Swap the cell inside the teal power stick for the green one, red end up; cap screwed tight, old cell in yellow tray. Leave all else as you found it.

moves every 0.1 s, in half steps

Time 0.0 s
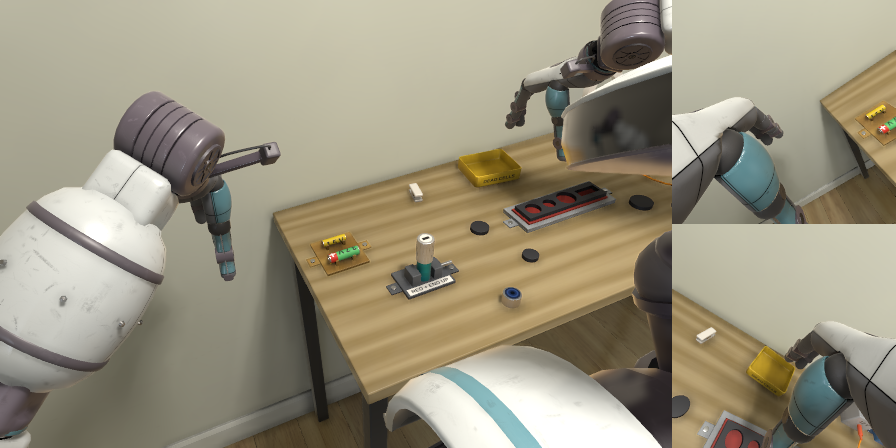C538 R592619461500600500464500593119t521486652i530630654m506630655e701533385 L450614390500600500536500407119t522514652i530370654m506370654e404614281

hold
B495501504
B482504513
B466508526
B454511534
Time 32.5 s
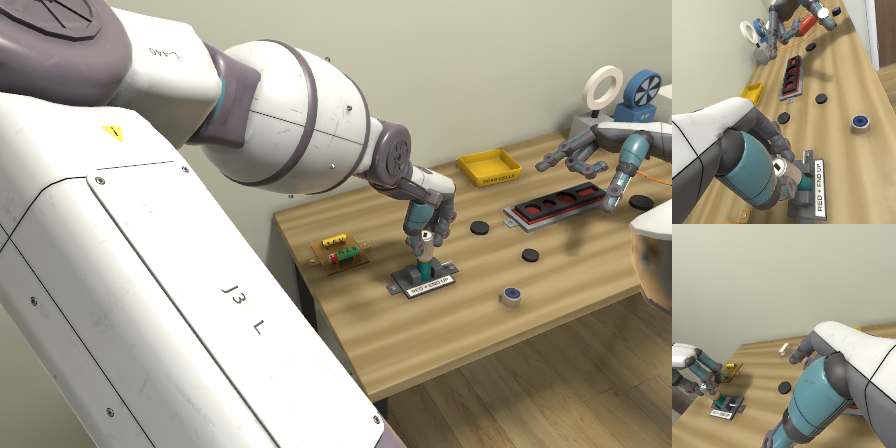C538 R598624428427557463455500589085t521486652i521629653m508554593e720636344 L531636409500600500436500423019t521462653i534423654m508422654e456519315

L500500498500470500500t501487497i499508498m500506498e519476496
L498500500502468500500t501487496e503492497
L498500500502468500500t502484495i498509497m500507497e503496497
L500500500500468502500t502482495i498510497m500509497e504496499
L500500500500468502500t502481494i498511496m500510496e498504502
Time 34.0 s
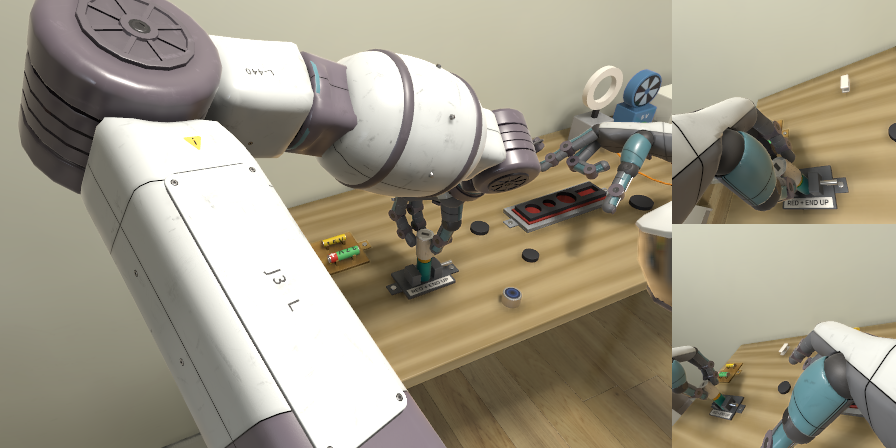C538 R599624428427557463455500589085t521486652i521629653m508554593e720636344 L531635409501600501577500436019t520462653i534424654m509421654e462535334

L502502500497390503500
L506498499497388503500t504480494e581520560
L504498499497394503500
L502500500498430502500
hold
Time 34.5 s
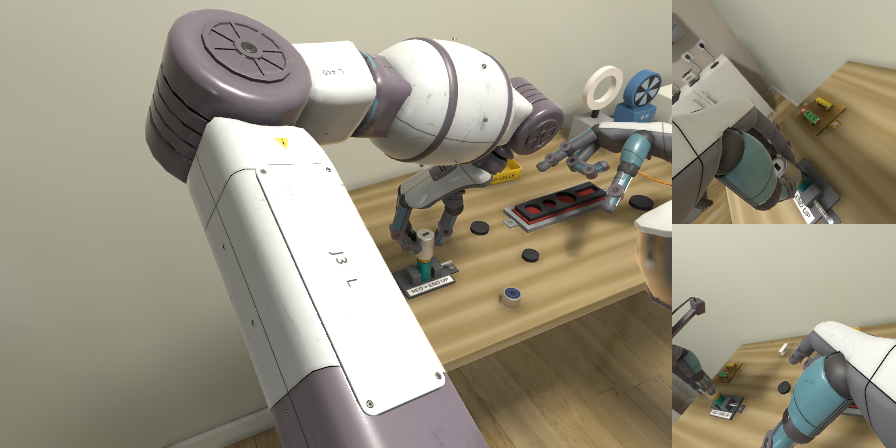C538 R599624428427557463455500589085t521486652i521629653m508554593e720636344 L531635410500600501599500517019t521462653i534424654m509422654e477542347

hold
hold
hold
hold
hold
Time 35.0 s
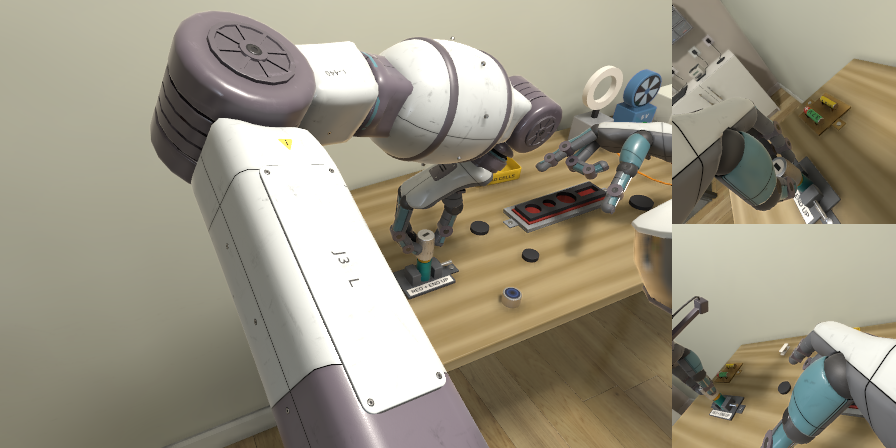C538 R599624428427557463455500589085t521486652i521629653m508554593e720636344 L531635410500600500598500518019t521462653i534424654m509422654e477543347

hold
hold
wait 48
Lt504480494i497511497m500510496
hold
hold
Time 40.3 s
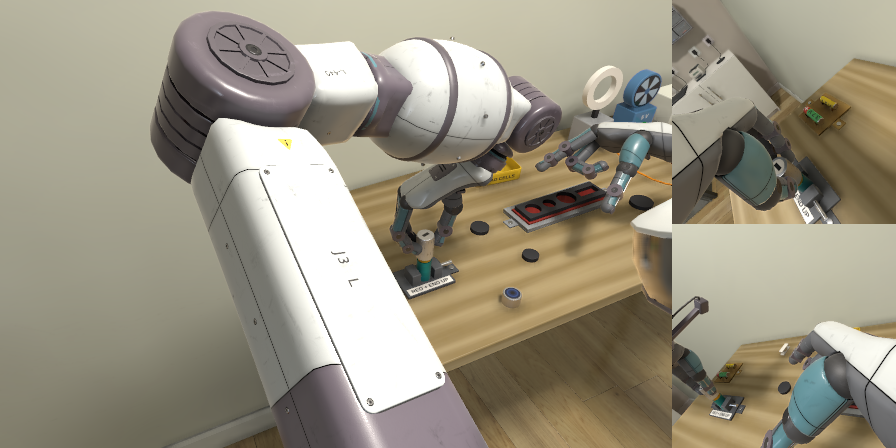C538 R598624428427557463455500589085t521486652i521629653m508554593e720636344 L531635409500600500598500518019t522462653i534423655m509422654e477543347

hold
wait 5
Ri500497501 L500498500
Rt500504501i500489502 L500488500500498500500
Rt500507502i500486502 L498476500
Rt500509501i500487501 L492464498
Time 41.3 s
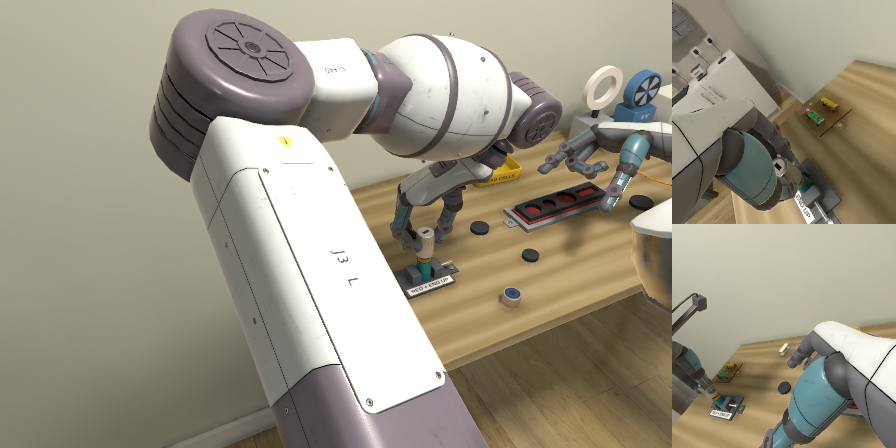C538 R599624428427557463455500589077t522490653i522619655m508554593e720636344 L531633409500600500598500519019t522462653i534423655m509422654e477542347

Rt500510500i500489500 L481458494e488472479
Rt500511500i500490500 L457456489
Rt500510500i500489500 L436460484
Rt500510500i500489500 L412462479
Rt500511500i500489500 L397464476e427478438
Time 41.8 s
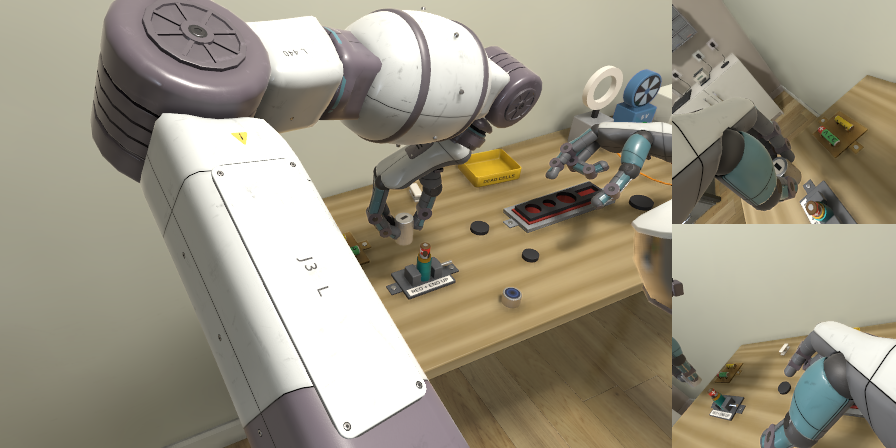C538 R599624428427557463455500589051t522506653i522601655m508554593e720636344 L519623406500600500598500519019t522463653i534423655m509422654e468536338

Rt500510500i500495500 L389464474e427478431
R496500499t500510500i500495500 L391464473e429482430
R480504498500498500500t500510500i500496500 L393466473e429488428
R458508495500494500500t500501500 L391466475t502480494e434490427
R437512491500492500500t501511499i502485498m500500498 L391466475e438492426
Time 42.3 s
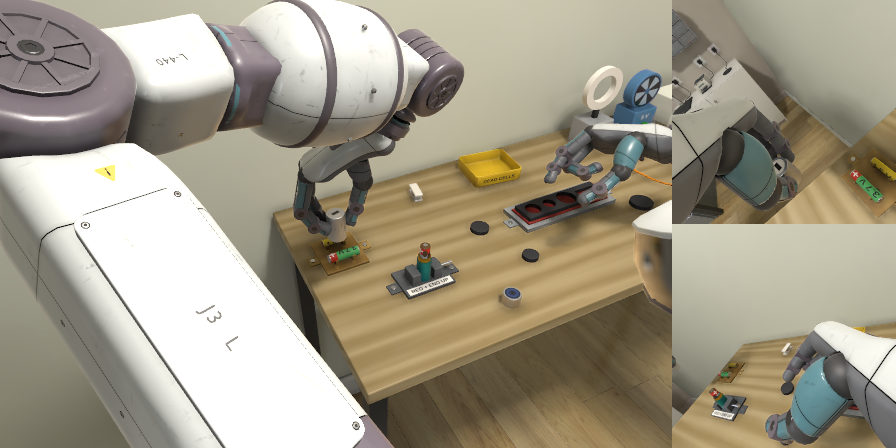C538 R595625428427557462453500588033t522520653i522593655m508554593e720634346 L492614400500600500598499519019t522463653i534423655m509422654e449532320

R422514490500490500500t500501500i500499500m500501500 L393468475e444494427
R427512489500490500500t500503500m500500501 L408472479e454496437
R437510491500492500500e494438546 L424476482t501483495i498510496m500508496e464498447
R442510492500494500500e495436542 L436478484t501486496i499509497m500507497e471500455
R446512493500494500500e485472540 L440478485500500502500i499508497m500506497e474500458
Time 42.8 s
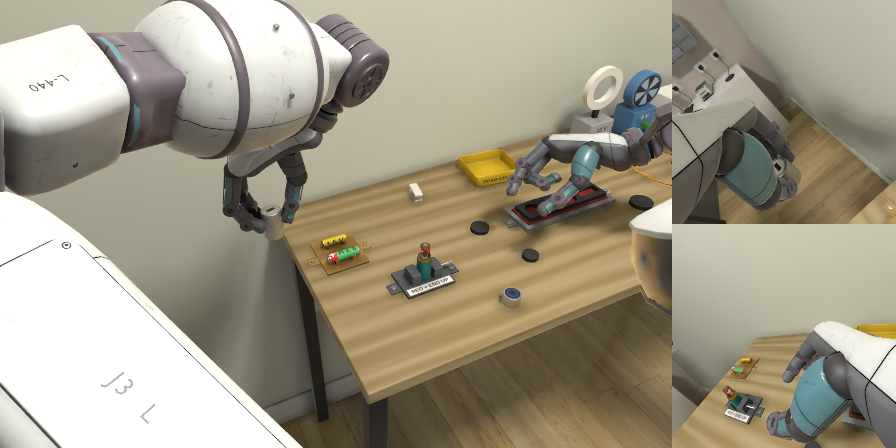C538 R578628425431557456446500584029t522523653i522591655m508554593e719619358 L469607394500600500598499519020t521463653i534423654m509422654e438531305

R446510493500494500500e468530536 L440480485e476500460
R446510493500494500500e452574533 L441482488i498508498e476502460
R444510492500492500500e442588533 L439482487e476502460
R433512490500490500500e432584539 L424476482e472504449
R415514488500490500500e422576549 L405470478e468504438
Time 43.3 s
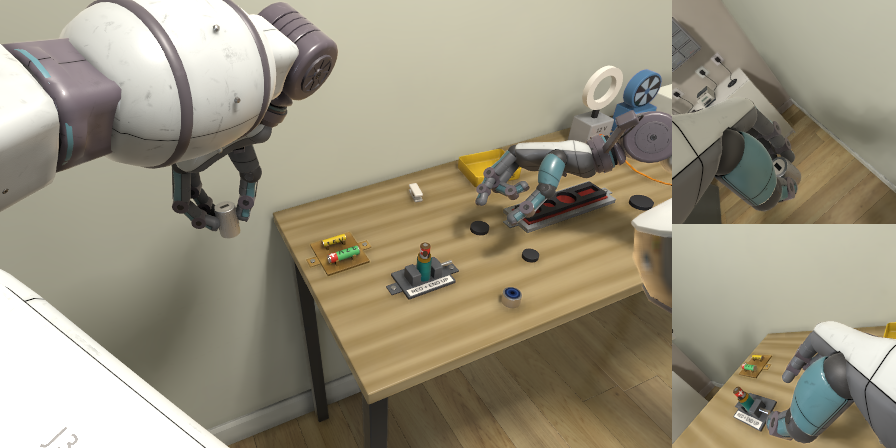C538 R564631423434557451441500580029t522523653i522591655m508554593e707634367 L453602391500600500598500519020t521463653i534423655m509421654e431532294

R407516486500490500500e412576549 L395466476e469508434
R409516485502488500500 L397470474e463524441
R425514488502490500500 L412472479e463536453
R442510492500492500500 L432478483t502485496
R466506495 L461486492t502483495i498510497m500508497
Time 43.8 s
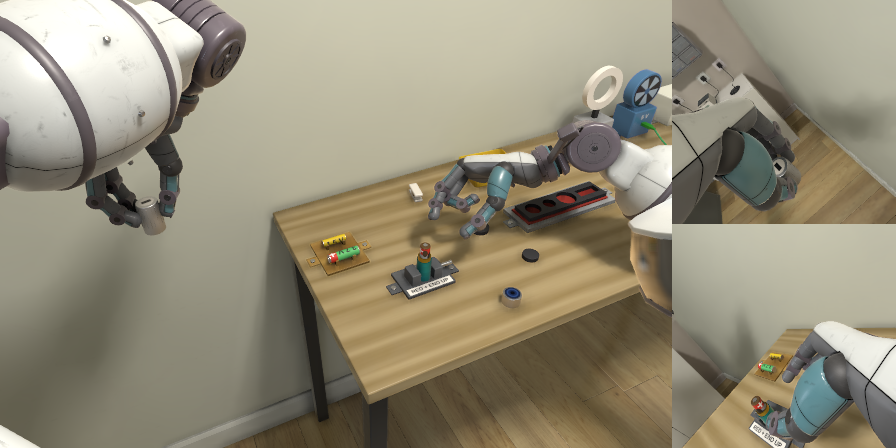C538 R543634419439558446434500575029t522523653i522592655m508554593e688648378 L430595385500600500598500519020t521463653i534423655m509421654e423537281

L487494495t502486497i498508498m500507498
Lt502485496i498509497
Lt502486496i499508497
hold
R497502497t500503500i500497500
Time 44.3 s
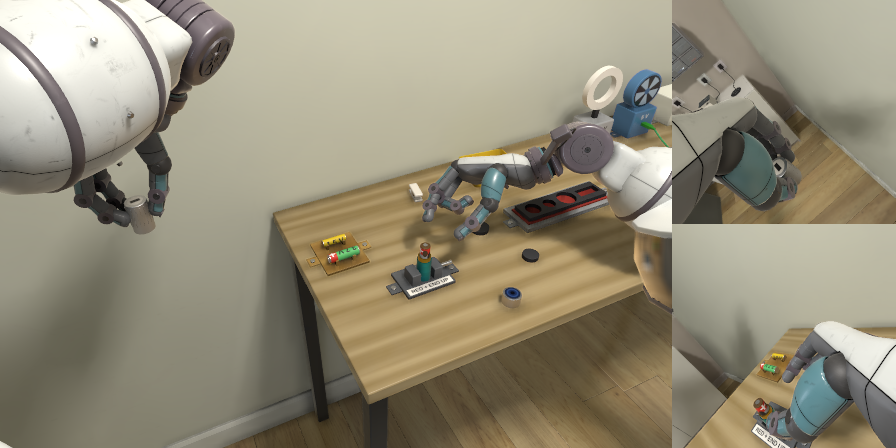C538 R542635419439557445433500575029t522523653i522592655m508554593e686649379 L428594384500600500598500519020t521463653i534423654m509422654e423537280

R492506490t500505500i501495500
R483514482t500505500i501495500
R477518475t499505500i500495500
R473520472t500504500i500495500
R471520471t500504500i500495500
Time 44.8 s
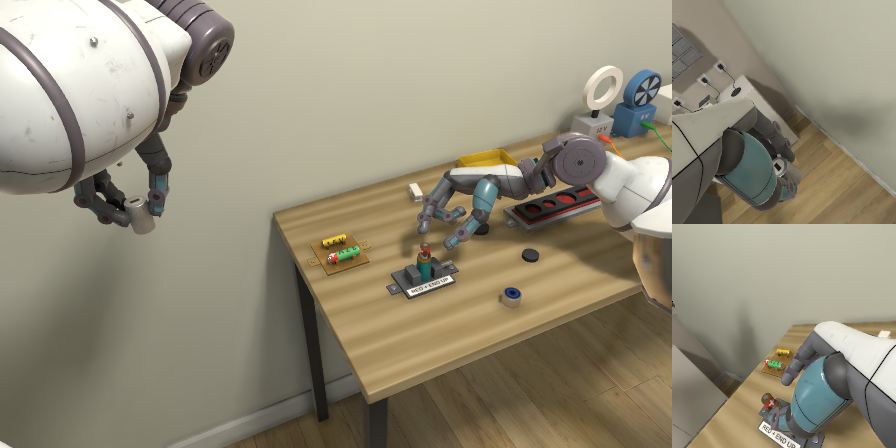C538 R538638414439557445433500575019t521530653i523585655m508554593e684651378 L428594384500600500598500519020t521463653i534424654m509422654e423537280

R475518474t500505500i501495500
R478514479t500505500i501495500
R484510486t500505500i501495500
Rt500505500i500495500
Rt500505500i500495500
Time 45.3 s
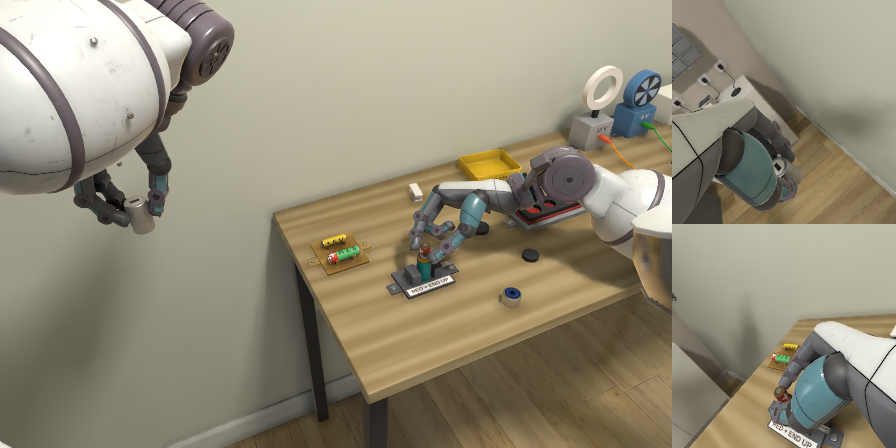C538 R533641410439557445433500575008t522537653i524577655m508554593e682654378 L428594384500600500598500519020t521463653i534424654m509422654e423537280

Rt499505500i500495500
Rt500505500i501495500
Rt500503499i501497499
Rt501509497i502491497m500500497
Rt501515495i502485495m500499496
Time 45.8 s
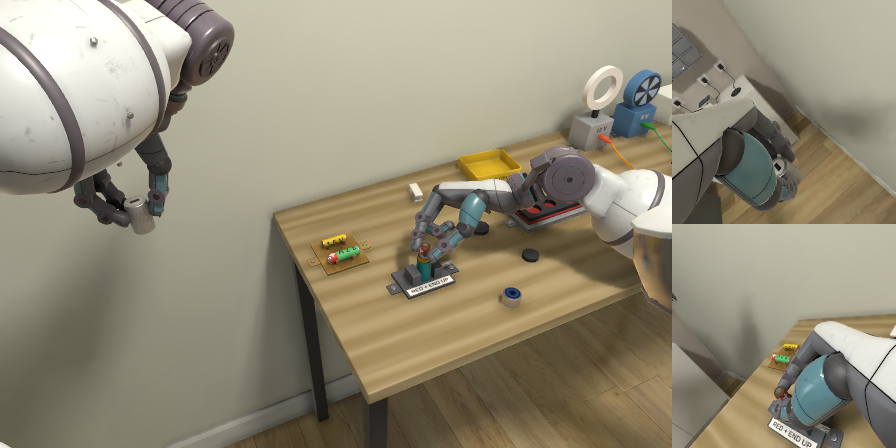C538 R533641410439557445433500575003t522540653i524574655m508554592e682654378 L428594384500600500598500519020t521463653i534424654m509422654e423537280

Rt501516495i502484495
R500498500t501517495i502483494m500500496
R500490500t502516495m500500496
R500478500m500500496
R500466500502500500500m500500496
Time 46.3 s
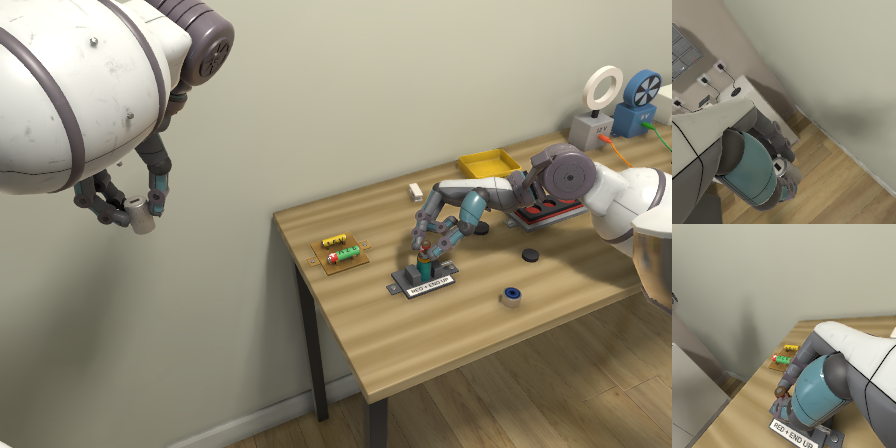C538 R533639410439557445433500575002t521541653i524573655m508554586e682654379 L428594384500600500598500519020t521463653i534424654m509422654e423537280

R502458502
R506456509504496499500m500500496
R512456519509494498500
R520460533517490495500m500501497
R527466545524484493500
